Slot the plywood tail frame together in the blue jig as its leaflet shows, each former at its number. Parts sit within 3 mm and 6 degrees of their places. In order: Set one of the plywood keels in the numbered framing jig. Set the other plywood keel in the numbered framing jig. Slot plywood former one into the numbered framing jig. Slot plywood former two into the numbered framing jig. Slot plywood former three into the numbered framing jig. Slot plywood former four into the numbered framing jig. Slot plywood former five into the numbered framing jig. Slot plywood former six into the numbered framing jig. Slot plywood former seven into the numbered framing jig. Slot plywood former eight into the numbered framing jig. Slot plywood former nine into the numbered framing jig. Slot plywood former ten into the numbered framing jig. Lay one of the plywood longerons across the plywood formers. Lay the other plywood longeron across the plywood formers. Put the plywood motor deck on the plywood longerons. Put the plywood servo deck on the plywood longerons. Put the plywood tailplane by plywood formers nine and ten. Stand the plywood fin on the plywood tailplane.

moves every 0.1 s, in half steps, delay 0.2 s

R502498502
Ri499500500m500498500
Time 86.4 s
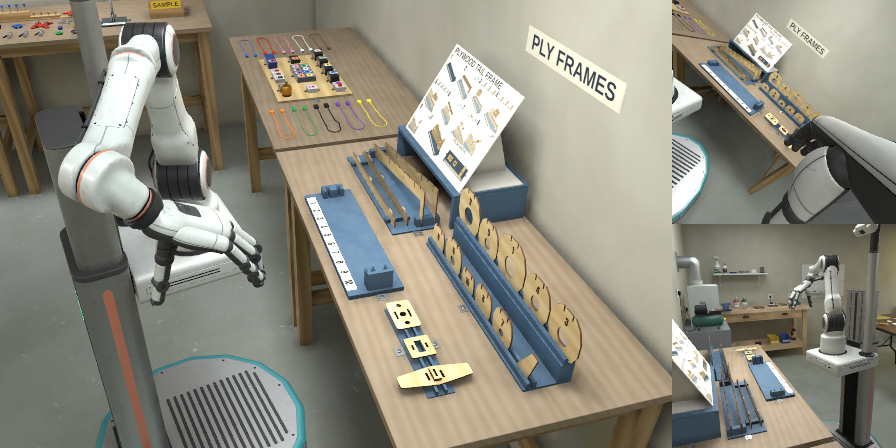C533 R445675474500600500588500547136t521485675i530648677m506649678r482650673l460647646e413602557

Ri497500500m500473498r500485502l500497502
Ri494500500m501437479r501441491l502469509
Ri493500499m502424446r502417458l509424494
Rm503447440r503432425l510415454
Rm502479459r502471436l506448436
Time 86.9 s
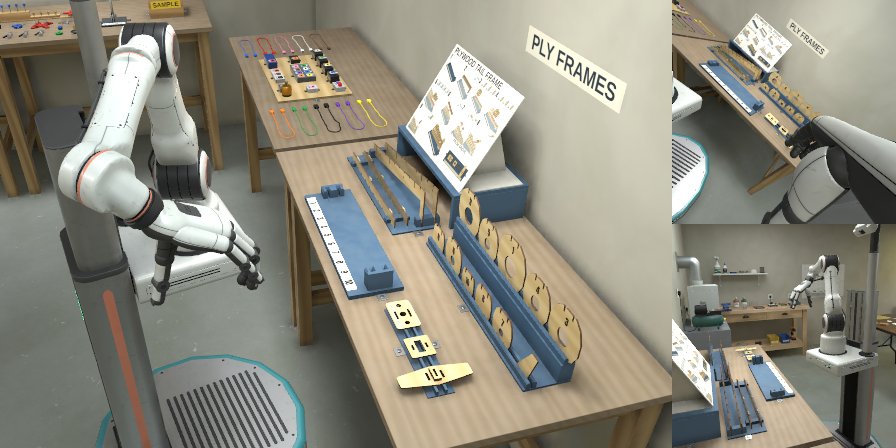C533 R445675474500600500588500547126t521485675i527648677m506615673r482624674l461637651e413602557

Rr501495468l501487452
Rm500499491r501500492l500501483
Ri500501500m500500493r501500497l501502492
Rt500506501i500496500
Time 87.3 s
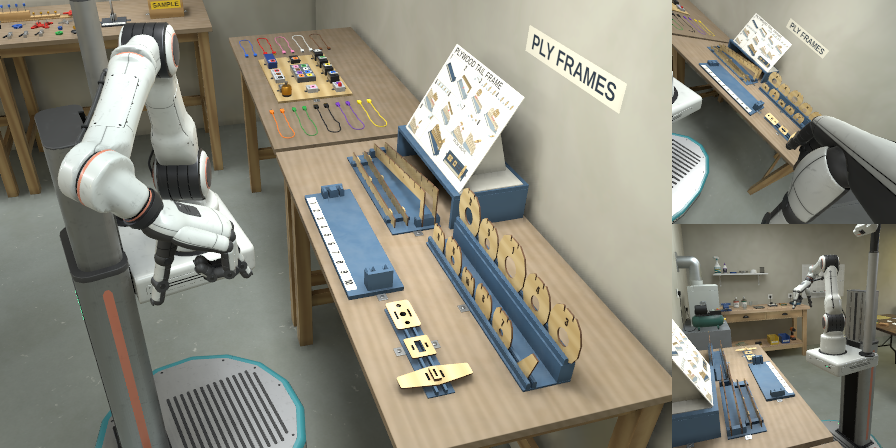C533 R445675474500600500588500547097t521484675i522643678m509562612r485557597l469554593e413602557

R499498504t500511501i500490500r500500499
R499496504t500514501i500488500
Rt500513500i500489500
R502498502t500512500i500488500
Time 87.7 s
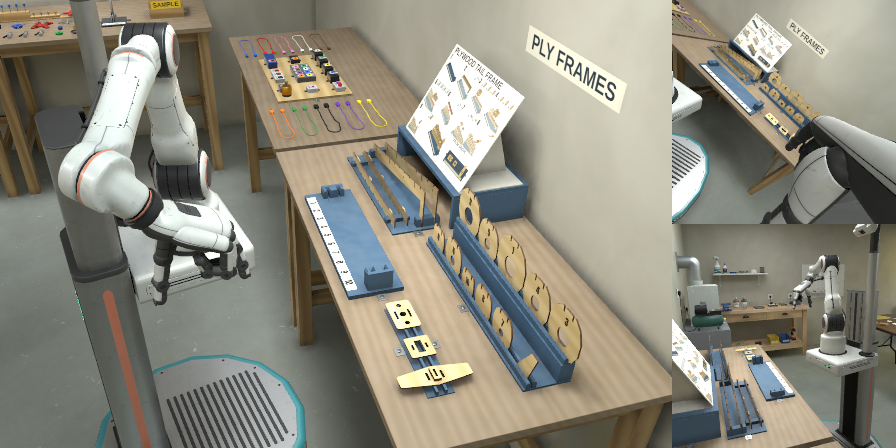C533 R445675474500600500588500547087t522491676i522637678m509562605r486557594l470556585e413602557

Rt500512500i500488500
Rt500513500i500489500
Rt500512500i500489500
Rt500510500i500488500
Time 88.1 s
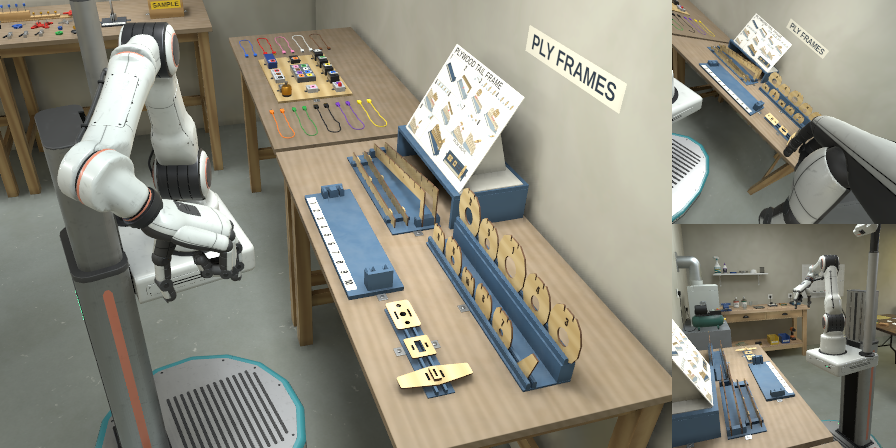C533 R445675474500600500588500547063t522507677i522621678m509562605r486557594l470556585e413602557

R501498504t500510500i500488500
Rt500510500i500488500
R501498504t500510500i500488500
R501498504t500510500i500487500
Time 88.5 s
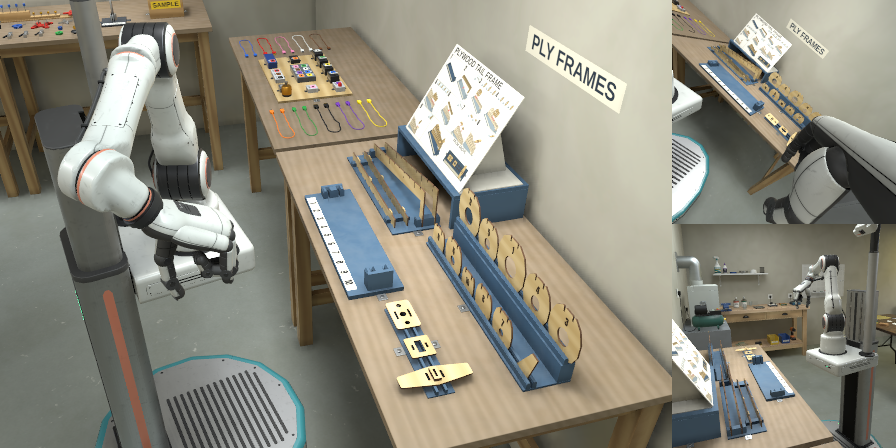C533 R445675474500600500588500547041t522522677i522606678m509562605r486557594l470556585e413602557

Rt500510500i500487500
Rt500511500i500492500
Rt500511500i500494500
Rt500511500
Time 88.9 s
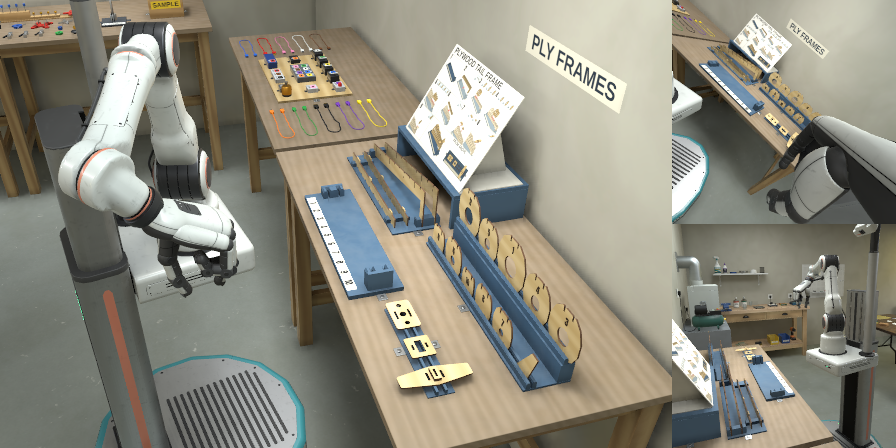C533 R445675474500600500588500547021t522534677i522591679m509562605r486557594l470556585e413602557

Rt500504499i501492498r500500499l500500499
Rt499500500i500499500r499500500 B500499500
Rt500501499i500499499 B498493496
Rt501512497i501490497m500500497r500501498l500500498 B494481488
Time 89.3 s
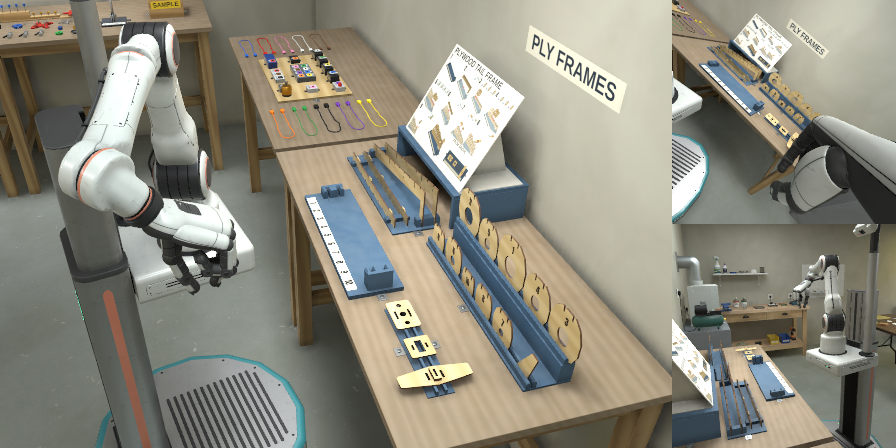C533 R445675474500600500588500547004t522547677i523583678m509562605r486557594l470556585e413602557

Rt500501500i500502500m500500501r501500500l501500500 B489467480
Rt500501500i500499500m500500501 B485456473
Rt500506498i501495498m500500497r500500497l501500498 B483449468
Rt501514496i502486495l501500496 B481444465
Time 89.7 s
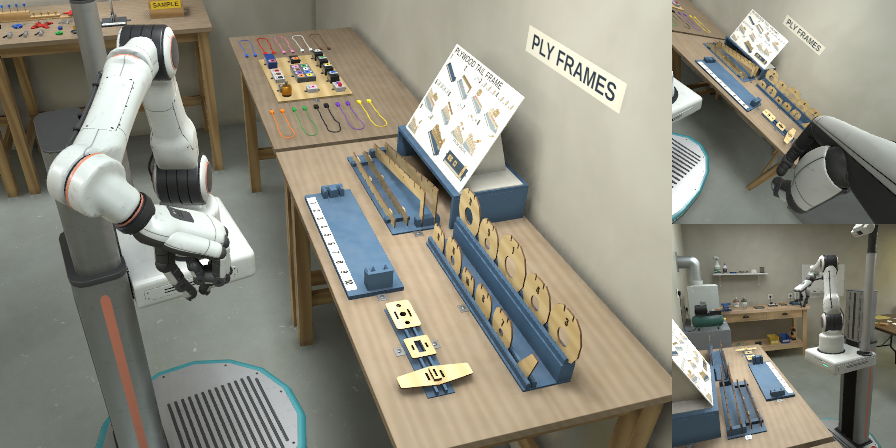C533 R443674466500600499590500544000t522553675i523577676m509562604r486557592l470556583e413601549

Rt500497502i499507502m500500501r499500501l500500501 B481443465
Rt499493503r500500503 B482446467
Rr500500503 B484453470
B487462476
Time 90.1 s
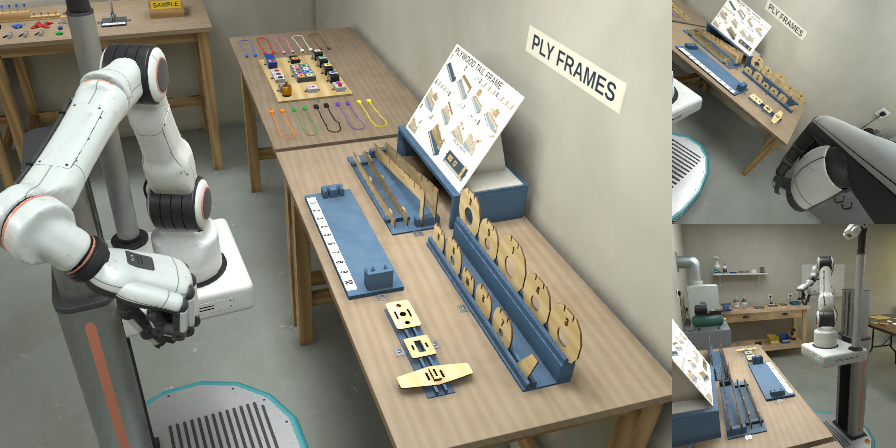C533 R434675436500600500594500534000t522556674i524575675m509562602r486557591l470556582e414602522

Rt500499500 B491473483
B496486491
hold
hold
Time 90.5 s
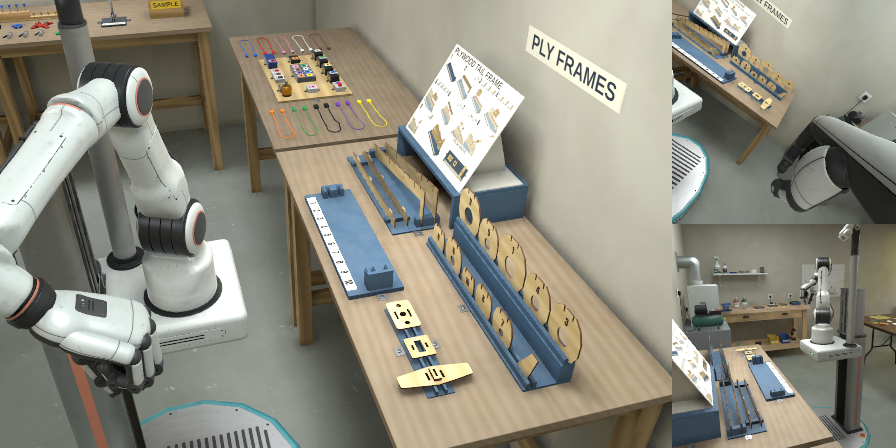C533 R426675415500600500596500527002t521549677i523584678m509562605r486557594l470556584e412602503

hold
hold
hold
hold
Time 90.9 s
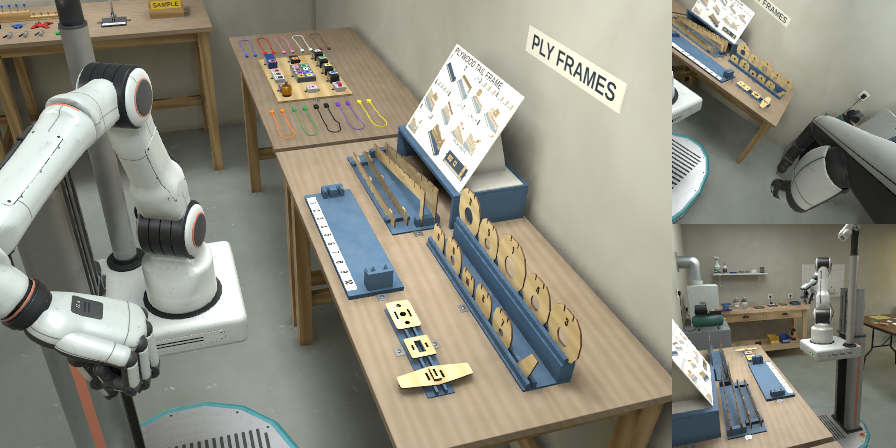C533 R426674415500600500596500527003t521549677i523584678m509562605r486557594l470556584e412602502

hold
E503500
E521497
E549493
E573490
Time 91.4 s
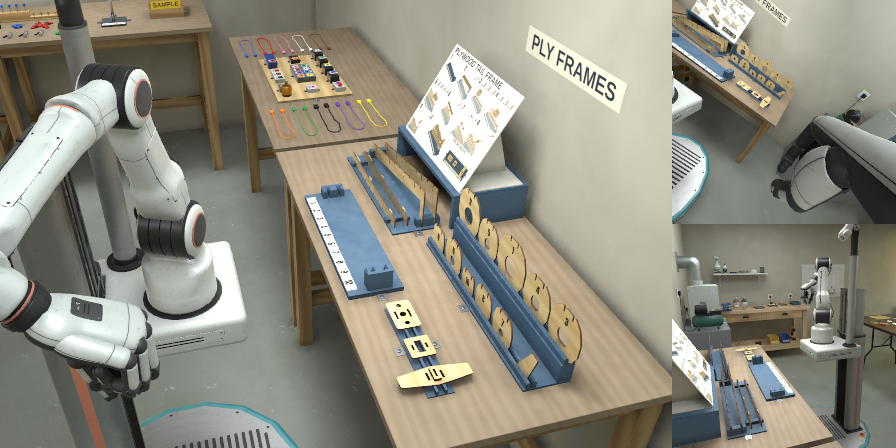C533 R426675415500600500596500527003t521549677i523584678m509562605r486557594l470556584e412602502

E579489
E562491
hold
hold
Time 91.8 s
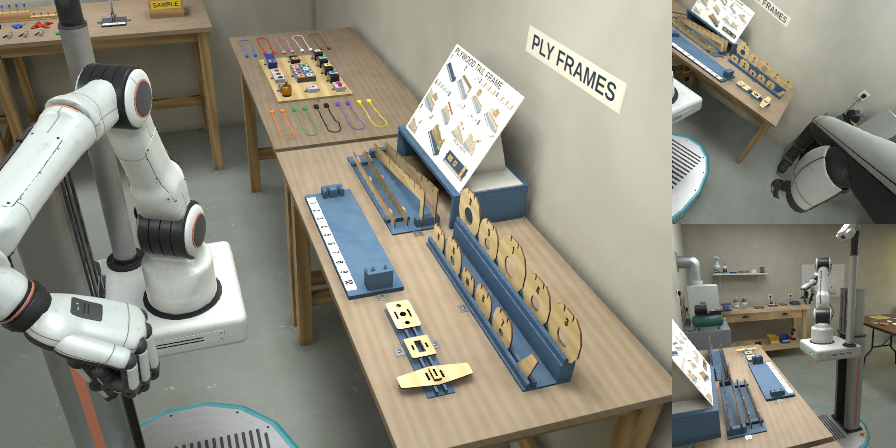C533 R426675415500600500596500527003t521549677i523584678m509562605r486557594l470556584e412602502

hold
hold
hold
hold
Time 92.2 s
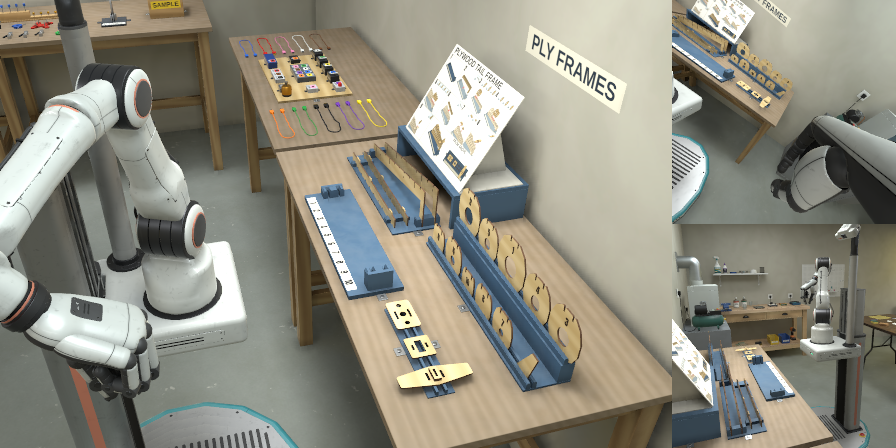C533 R426675415500600500596500527003t521549677i523584678m509562605r486557594l470556584e412602502

R504494501
R517474500
R535454495
R565450491
R591458489501500498500
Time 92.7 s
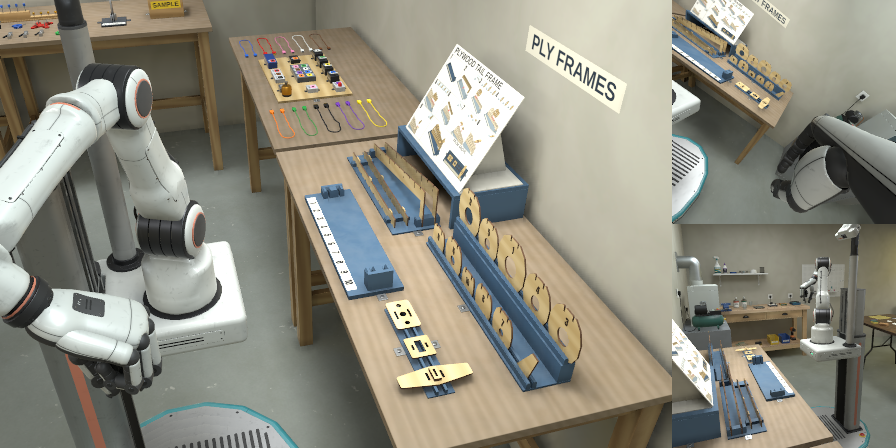C533 R428671414500600500596500527003t521549677i523584678m509562605r486557594l470556584e412602502

R604472492
R608480495499502497500
R609486502499502496500
R607490507
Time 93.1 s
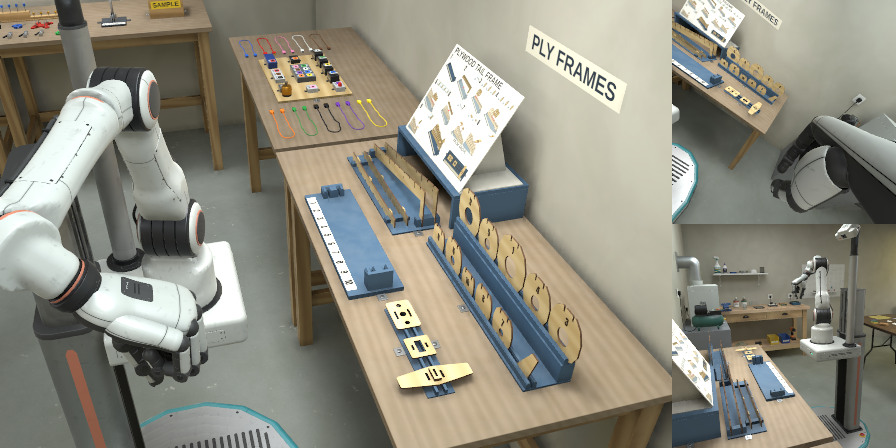C533 R447663411500600501596500527003t521549677i523584678m509562605r486557594l470556584e416602500

R606494511
R607494516498502495500
R609496523
R607498526
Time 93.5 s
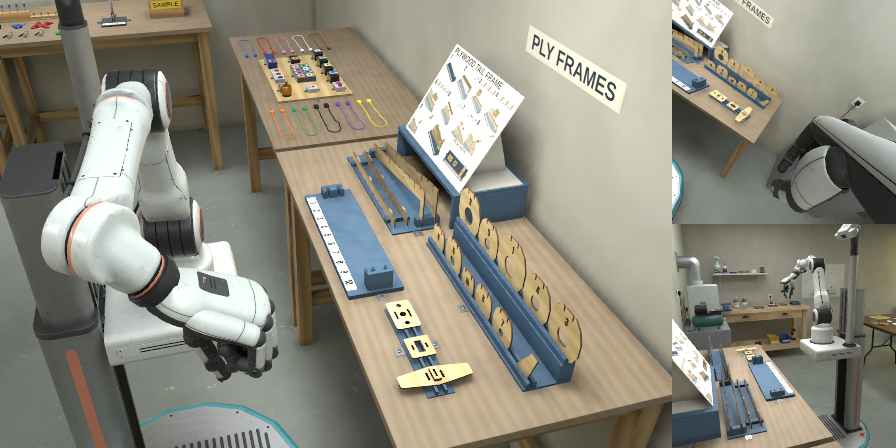C533 R474661413501600501597498526003t521549677i523584678m509562605r486557594l470556584e423603499

R603500531498502495500
R604502536
R602502542
R601504545499500496500
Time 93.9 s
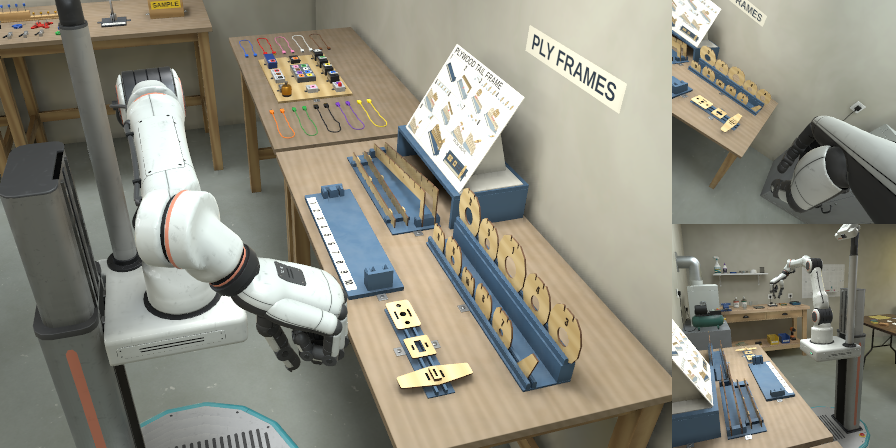C533 R494661418503600501597497525003t521549677i523584678m509562605r486557594l470556584e427603500

R597504550
R596506554499502496500
R592506557500502494500
R591506561
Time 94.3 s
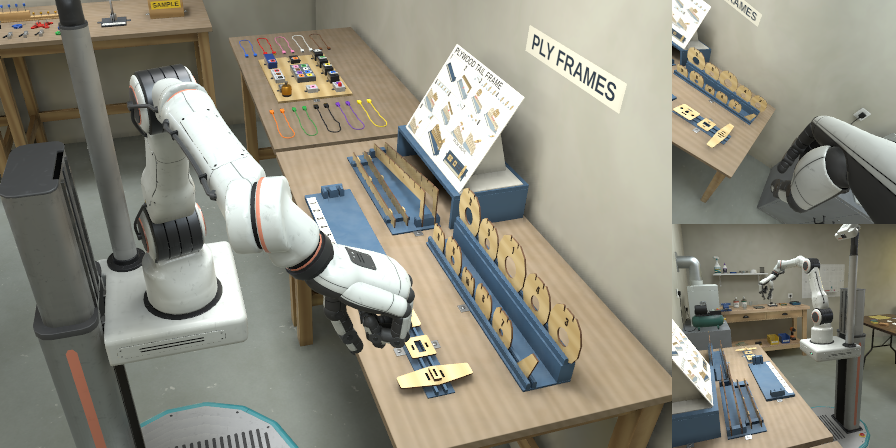C533 R516662427503600501597497525003t521549677i523584678m509562605r486557594l470556584e432603502

R588506564
R586508570499502496500
R581510572
R578510575
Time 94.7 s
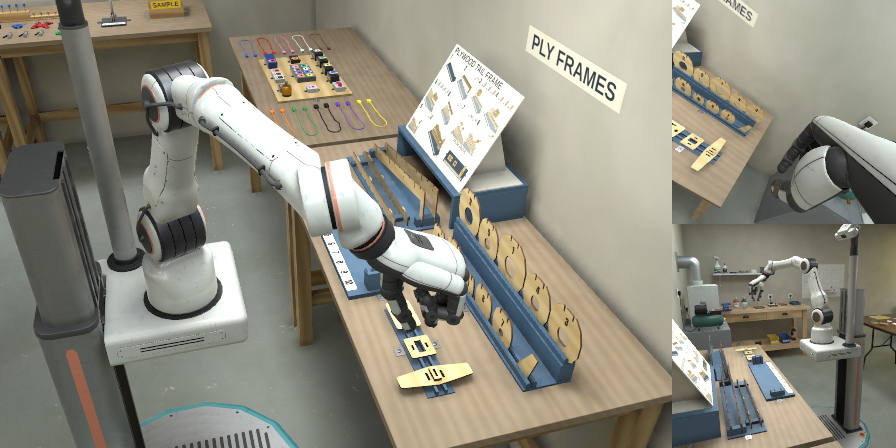C533 R536663440505600502597495524003t521549677i523584678m509562605r486557594l470556584e436603505

R576508579499500496500
R573508582
R569510583499502496500
R564512585499502496500
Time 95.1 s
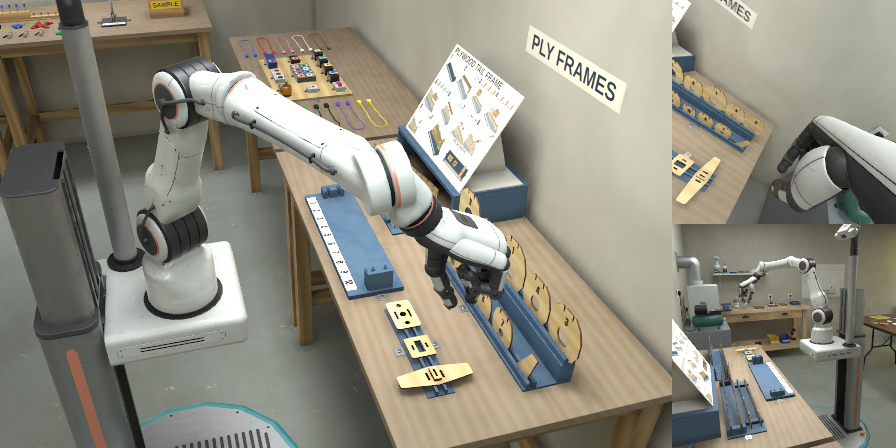C533 R554665456506600502597494524003t521549677i523584678m509562605r486557594l470556584e441603509

R560510589
R558510590499500496500
R557512594
R552512594501502496500
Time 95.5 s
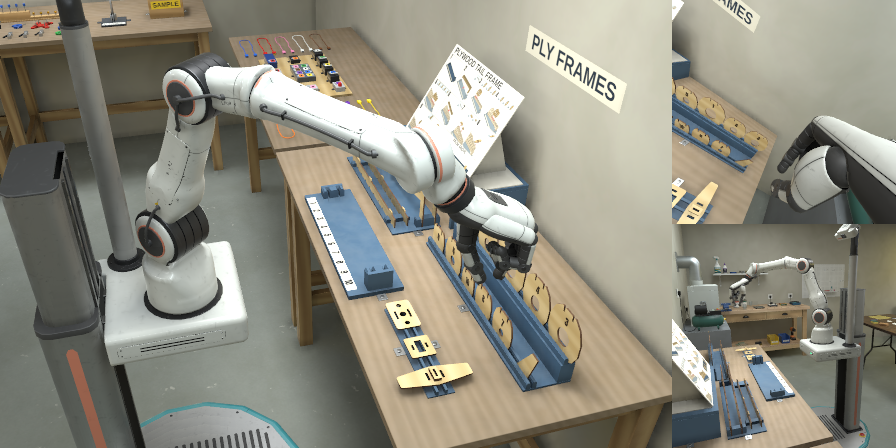C533 R570668477507600501597493523003t521549677i523584678m509562605r486557594l470556584e445603514

R547512597502502494500
R543514597
R539514600
R539514602
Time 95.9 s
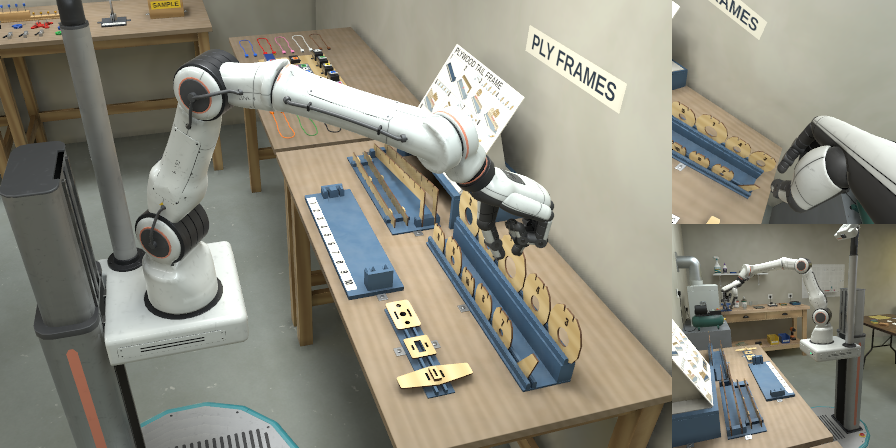C533 R582671498509600502597491522003t521549677i523584678m509562605r486557594l470556584e448603519

R532512602
R530514603501500496500
R526514604
R523516605501502496500
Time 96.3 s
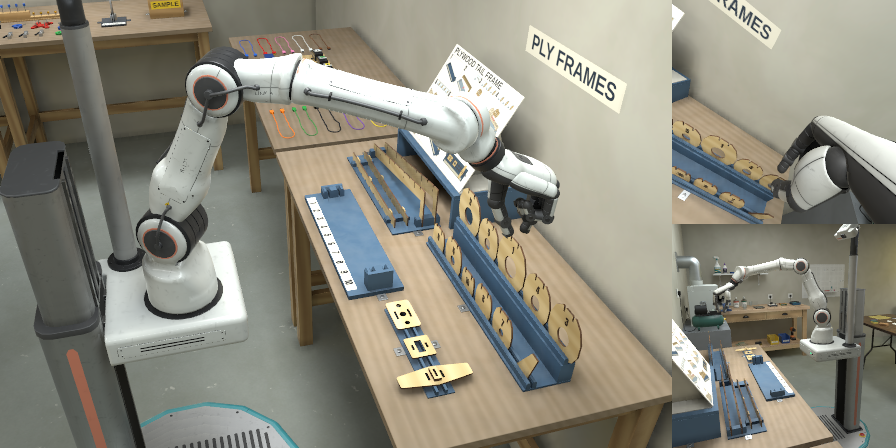C533 R589673517509600502597491522003t521549677i523584678m509562605r486557594l470556584e451604523

R519514606
R514514606
R510514605501500496500
R508516606
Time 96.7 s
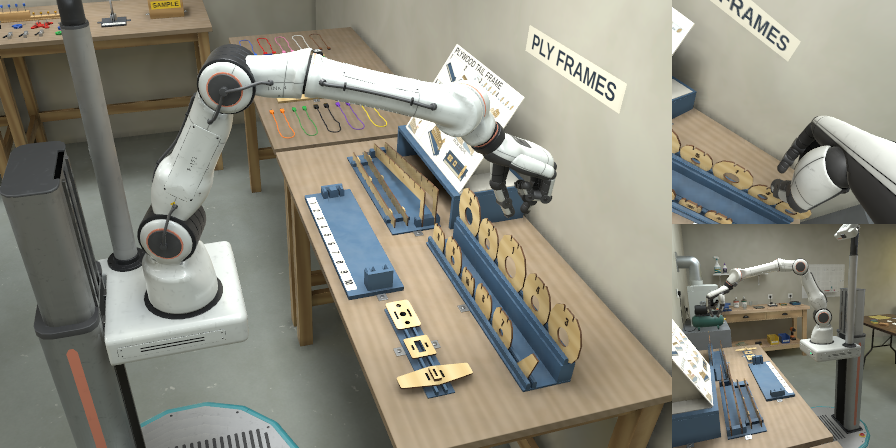C533 R595677541510599502597490521003t521549677i523584678m509562605r486557594l470556584e454605529

R504516605
R501516606501500496500
R498516605
R495516606
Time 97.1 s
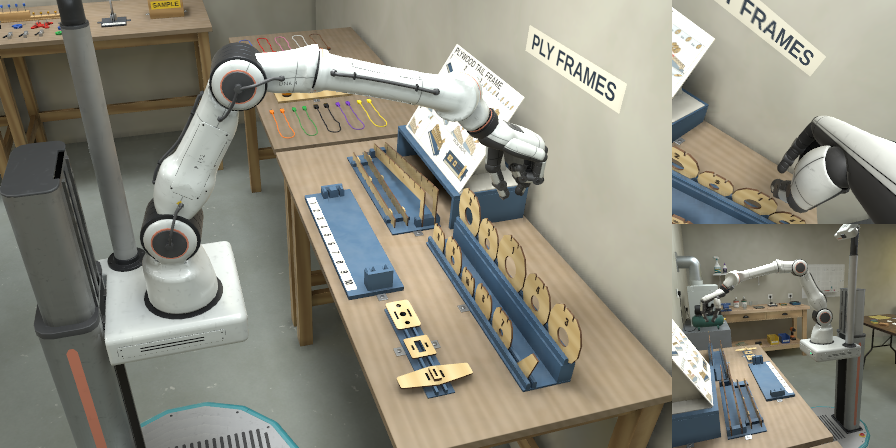C533 R597681564511599502597488521003t521549677i523584678m509562605r486557594l470556584e457606535

R491516607501500498500
R488518604
R484518602
R481520604501500496500
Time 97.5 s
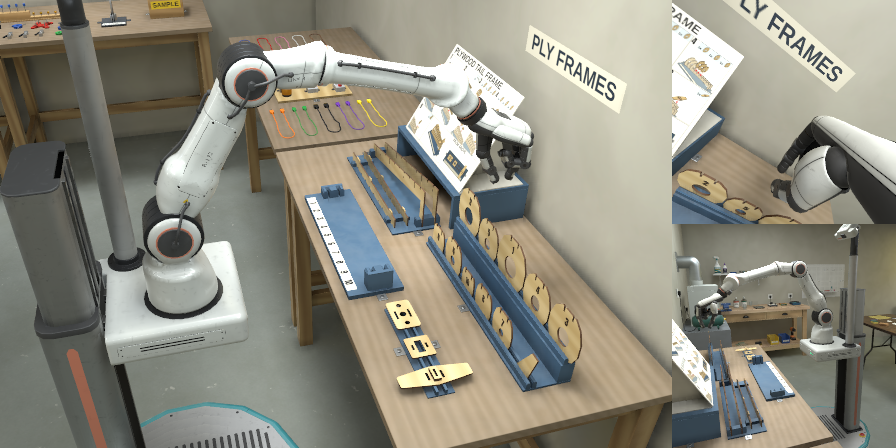C533 R596685588512599502597487520003t521549677i523584678m509562605r486557594l470556584e459609543

R477520602
R474520601
R472522600503500499500
R469522602
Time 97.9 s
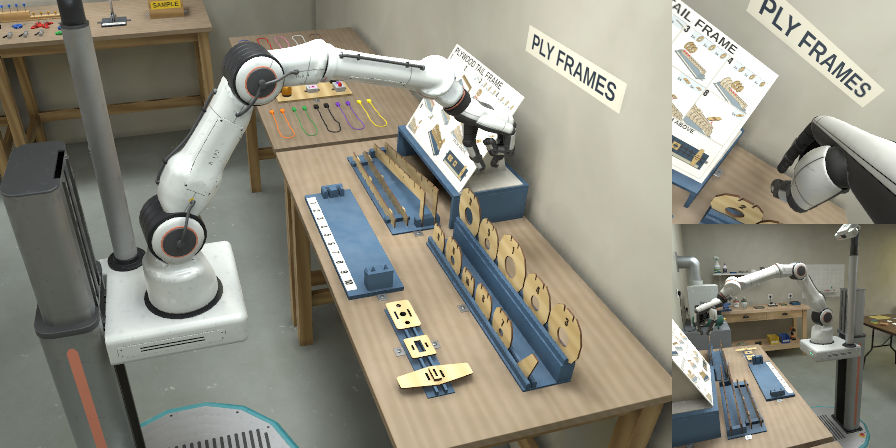C533 R592690611514599502597486520003t521549677i523584678m509562605r486557594l470556584e461611551

R466524598
R463524595501500498500
R459526594
R457526593
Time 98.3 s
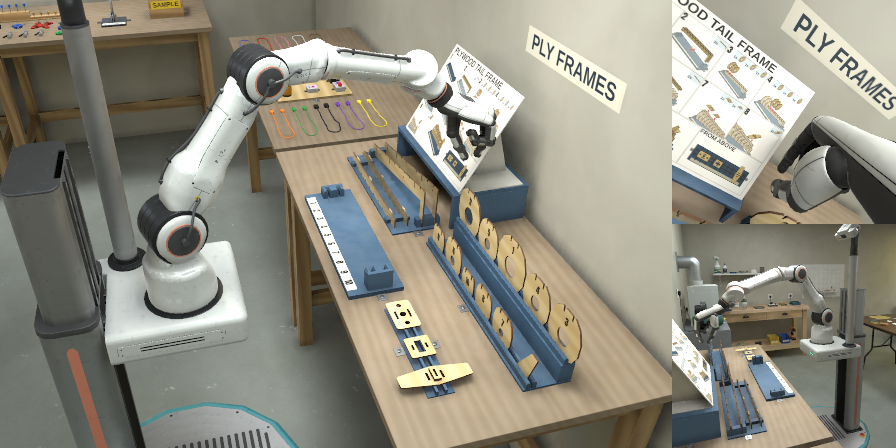C533 R586695633514599503597486520003t521549677i523584678m509562605r486557594l470556584e462615561

R455528593503500499500
R454530590
R451532587501500498500
R447536585
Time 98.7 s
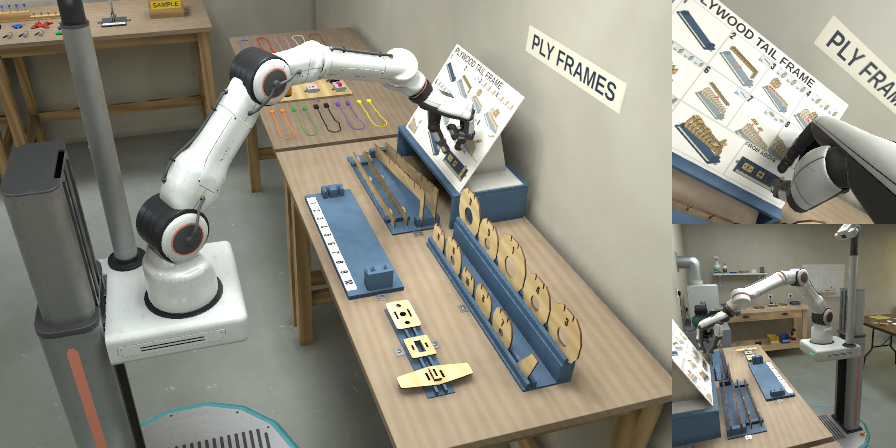C533 R577702654515599503597485519003t521549677i523584678m509562605r486557594l470556584e462620571

R446540583
R447546579503500499500
R447554573
R450560565
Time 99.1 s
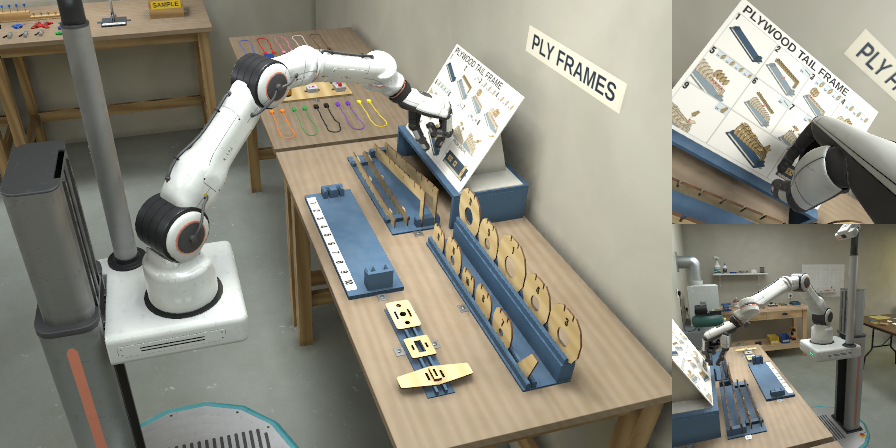C533 R566710673516599503597484519003t521549677i523584678m509562605r486557594l470556584e461627581

R463558545501500498500
R479552524
R491538507
R498524499502500501500
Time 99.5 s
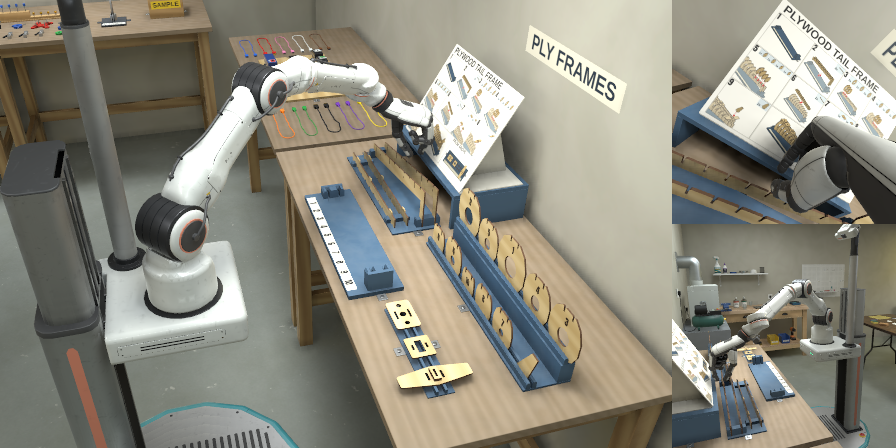C533 R557724686516599503597483519003t521549677i523584678m509562605r486557594l470556584e459635591

R499510497
hold
hold
R492504493i499502500
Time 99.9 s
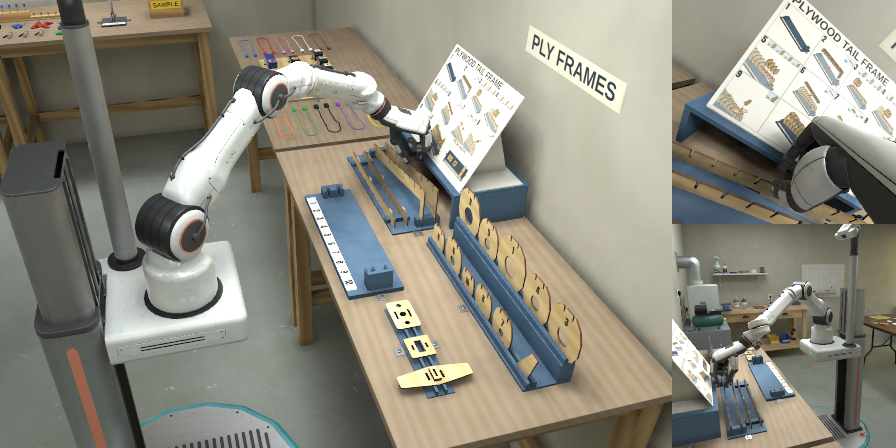C533 R557728687516599504597483519002t521549677i523583678m509562605r486557594l470556584e460638592

R484512490
R486520493501500498500
R495522496
R499522497
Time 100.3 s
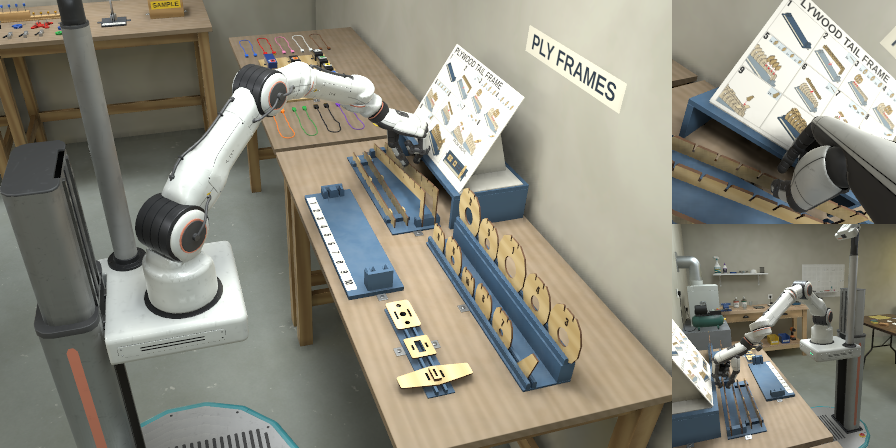C533 R555731686516599504597483519003t521549677i522584678m509562605r486557594l470556584e459637592

R499516497
R499508497
Ri500502501
hold
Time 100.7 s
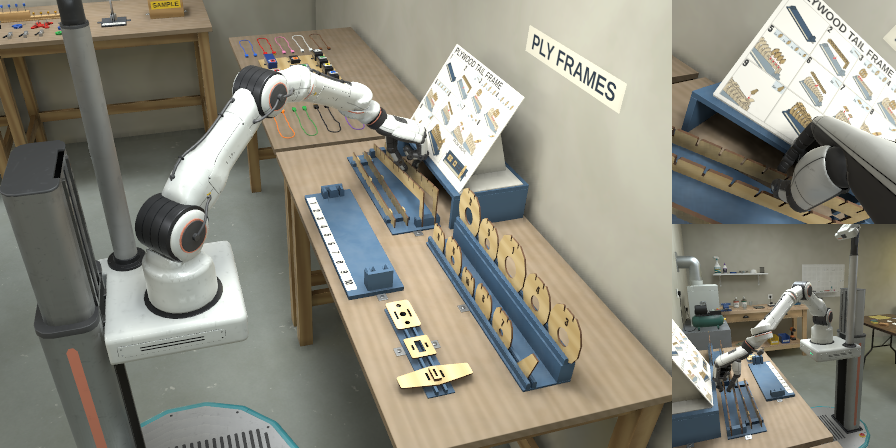C533 R554735686517598504597482518001t522550676i522583677m509562605r486557594l470556584e459638593

Rt500498501
Rt500501501i500499501
Rt500504500i500496500
Rt500505500i501494500
Rt500506500i501493500
Ri501494500
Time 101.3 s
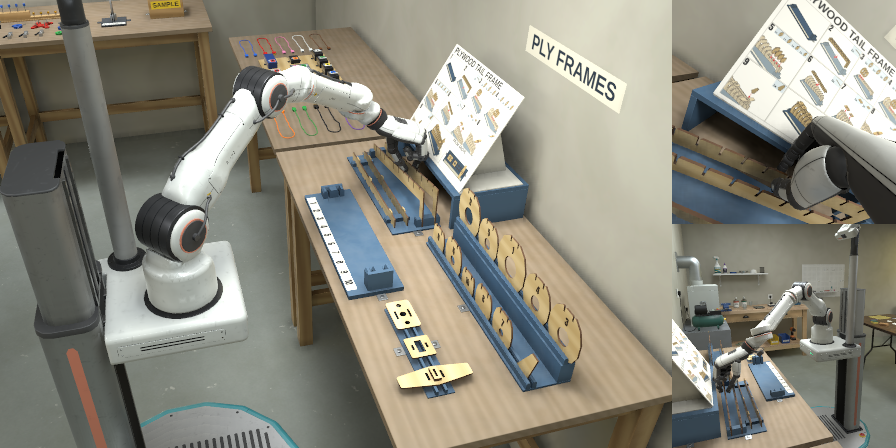C533 R555736686517598504597483518000t522552677i523582679m509562605r486557594l470556584e459639593

Rt500501499i500497499
Rt500506497i501492497m500500498r500500499l500500499
Rt501513495i502488495m500499495r500500496l501500496
R499494497t501516494i502486494
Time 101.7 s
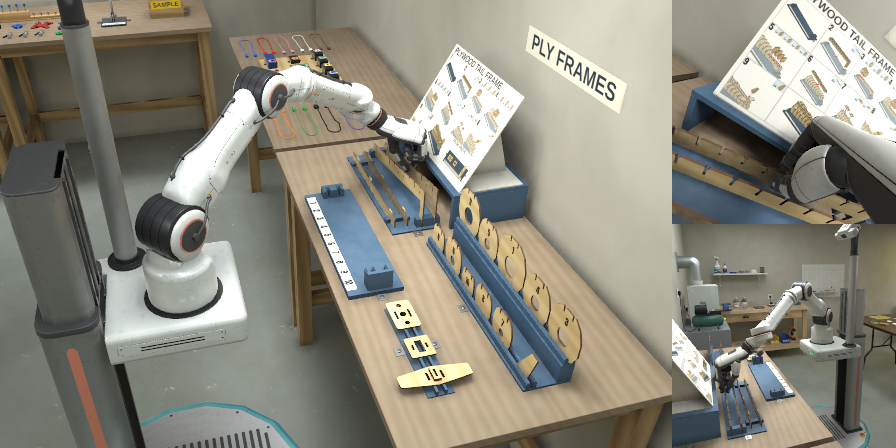C533 R555735686517598504597483518000t522555677i523577679m509562605r486557594l470556584e459638593

R499482497t501515495m500500495r500500496l501501496
R499468497m500500495r500500496l501501496
R499456497i502486495r500500496
R499448497m500500496r500501496l500501497
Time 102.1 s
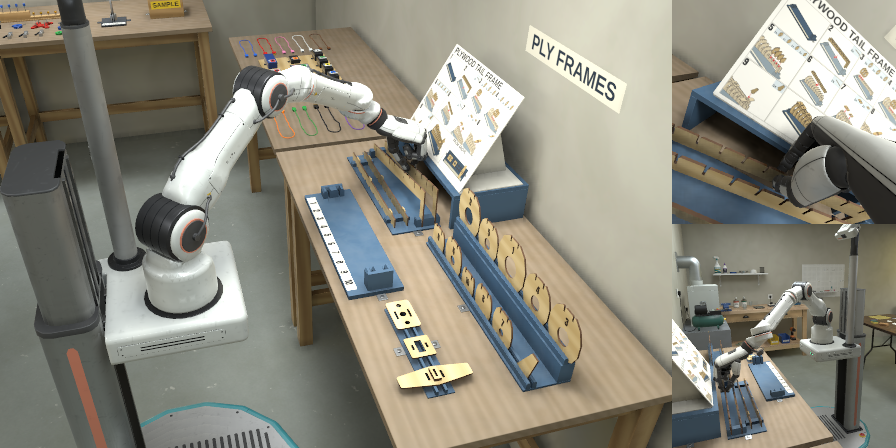C533 R555733686517598504597483518000t521556676i523576678m509562599r486557589l470556580e459637592

R499440497m500500496r500501496l500501497
R496434494
R488422481m500501496r499501497l500501497
R476414464497500501500
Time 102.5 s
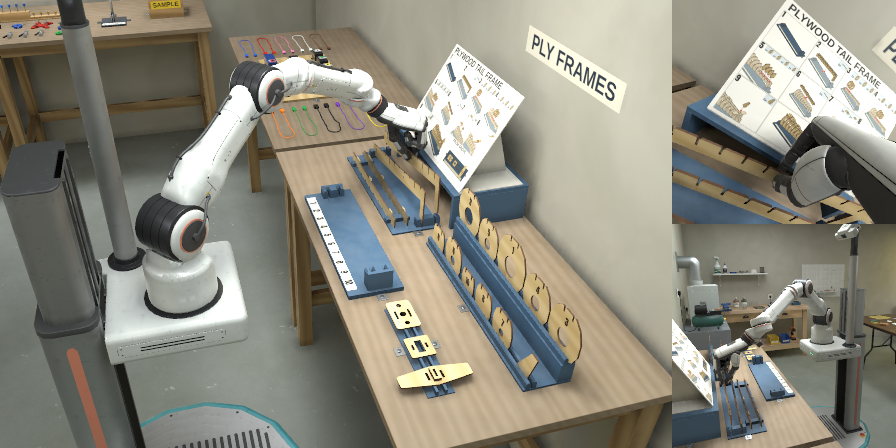C533 R555724686517598504597482518000t521556676i523576678m509562594r487557584l470558576e458634591

R464418445m500501497r499502498l500501498
R455436429495502502500
R450454419
R445468415495500502500m500501499r500502499
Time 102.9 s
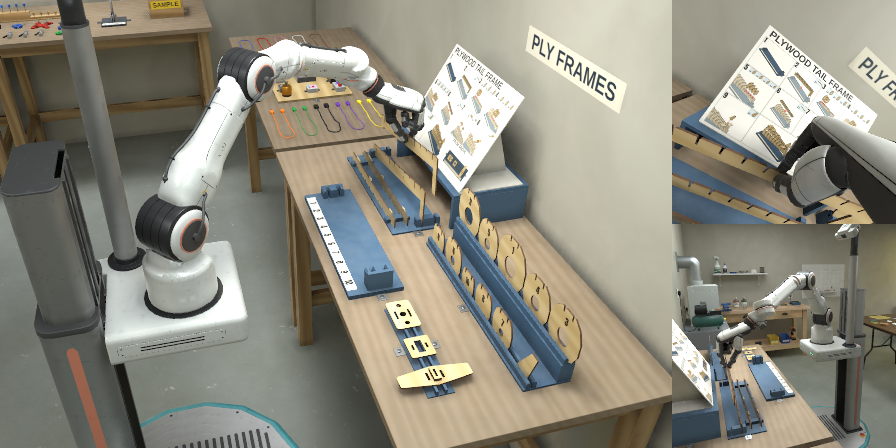C533 R550707680517598503597483519000t521556676i523576678m509563590r486558581l469559573e452623583

R442482410493500502500
R442490410492502504500
R442498410492502504500
R441504412492500504500
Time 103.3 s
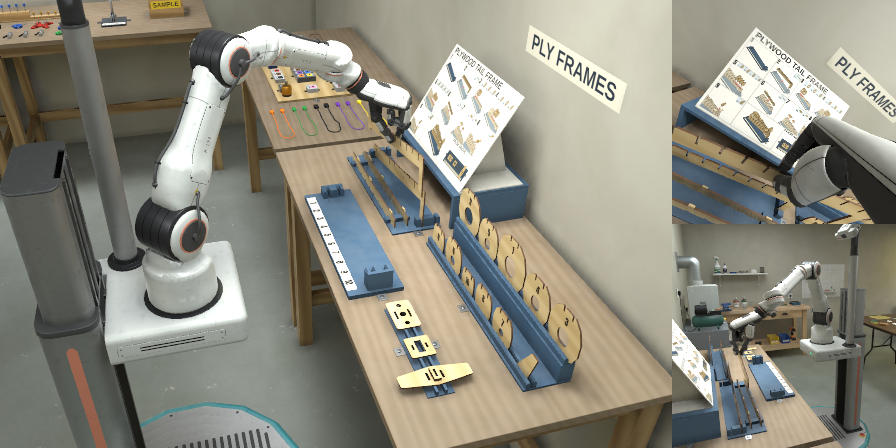C533 R538700662517599501597483519000t521556676i523576678m509564589r486560580l469559572e442609568

R440512410492500504500
R442516410
R443522413493502502500
R445528415492502504500
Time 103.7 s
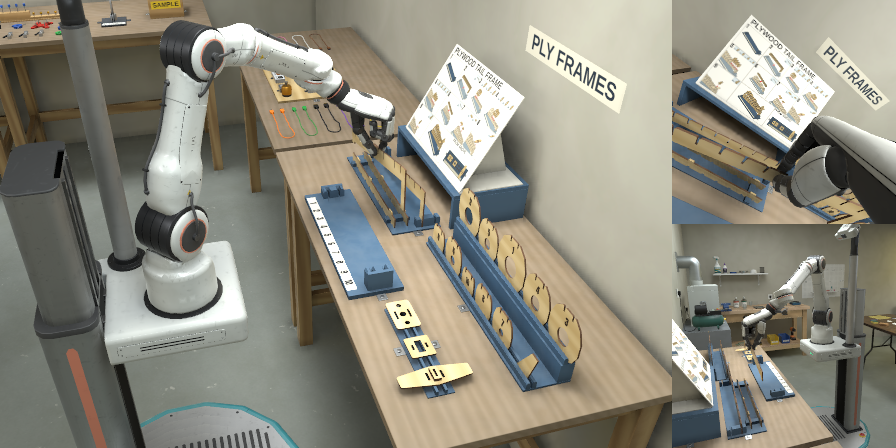C533 R526701643516599497597485519000t521556676i523576678m509564589r486561580l469559572e432601554

R448538419492500504500
R452546424
R465550443495500502500
R478548465
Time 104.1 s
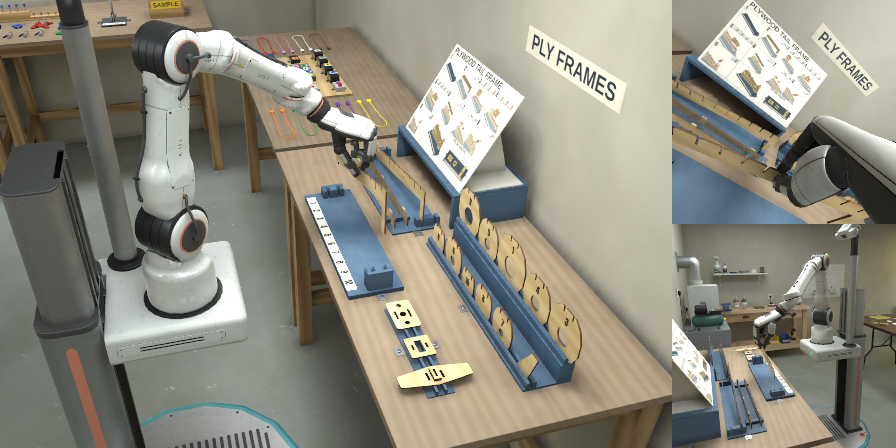C533 R514707625515599493597487519000t521556676i523576678m509564589r486561580l469559572e424598541

R491538484
R498526495
R501514498
R501510498
